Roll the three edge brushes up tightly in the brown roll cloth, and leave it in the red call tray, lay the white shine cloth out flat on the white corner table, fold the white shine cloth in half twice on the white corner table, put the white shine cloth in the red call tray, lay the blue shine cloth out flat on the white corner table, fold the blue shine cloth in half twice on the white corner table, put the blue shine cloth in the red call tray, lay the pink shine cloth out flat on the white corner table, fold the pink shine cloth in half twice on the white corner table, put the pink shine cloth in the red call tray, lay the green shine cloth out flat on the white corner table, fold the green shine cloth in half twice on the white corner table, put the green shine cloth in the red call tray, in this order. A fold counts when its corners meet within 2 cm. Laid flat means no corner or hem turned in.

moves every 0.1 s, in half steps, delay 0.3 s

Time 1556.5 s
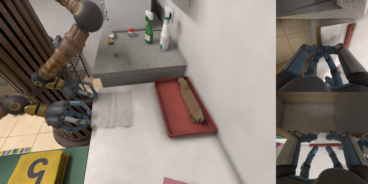C547 R428641333577563512535444575053t500463679i536500678m500536678r464500678e289572272 L428645376578561508536444575004t500513675i511499674m501489674r490502673e453537385

hold
hold
R500500506498500504500t500499500i502500500m500501500r498500500e517496487
R501500508497502508500e534494475
R503502508497502510500i501500500m500501500r499500500e546492468
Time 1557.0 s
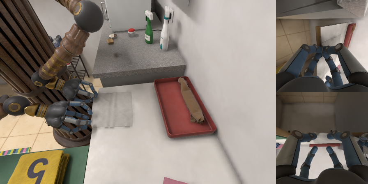C547 R428642332577563512535443575055t500462679i537500679m500537679r463500679e289571272 L428645376578561508536444575004t500513675i511499674m501489674r490502673e453537385

R505504508497502510500e552492468
R505504508497502510500e550492472
R503504508e540490477
R500508506498502504500e533492481
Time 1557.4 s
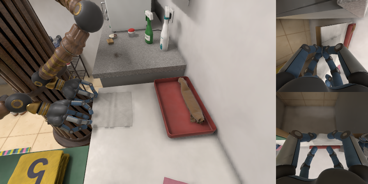C547 R429643333572568510539447575057t500461679i539500679m500538679r461500679e298570266 L428645376578561508536444575004t500513675i511499674m501489674r490502673e453537385

R500510504e523494486
R502510502500500500500e511496493
R502510502
R500508502
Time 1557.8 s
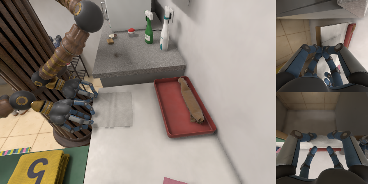C547 R430645334570571508542450575057t500461679i539500679m500538679r461500679e305569262 L428645376578561508536444575004t500513675i511499674m501489674r490502673e453537385

R502506502
R506504504
R508502503
R504502504
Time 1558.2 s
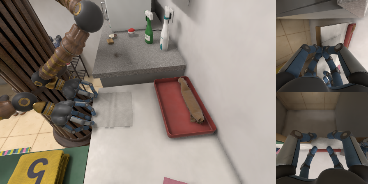C547 R430647334570571509542449575057t500461679i539500679m500538679r461500679e306570262 L428645376578561508536444575004t500513675i511499674m501489674r490502673e453537385

R500504502
R498504502
R498504502
R498504502
